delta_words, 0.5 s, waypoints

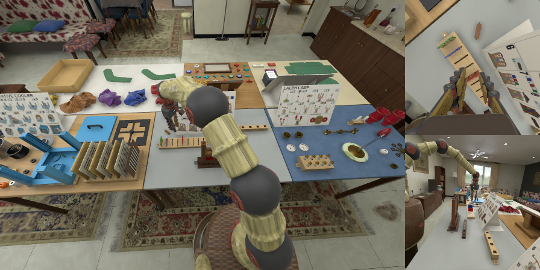R -171 750 599, 1 100 -1, 48 1 88, 28. Base. Camera 915, 0 82 58, 100 0 0

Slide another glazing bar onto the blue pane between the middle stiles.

R left 83 down 103 away 72 tipaway 1 cw 14 tipleft 1 B500500500
